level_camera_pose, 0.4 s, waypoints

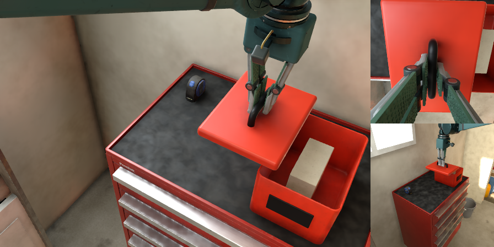R 168 549 603, -2 100 1, 85 2 -53, 14. Camera 1755, 0 72 70, 100 0 0
R542637401498600501585502447014

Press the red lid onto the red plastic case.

R564638389500600500585500447000
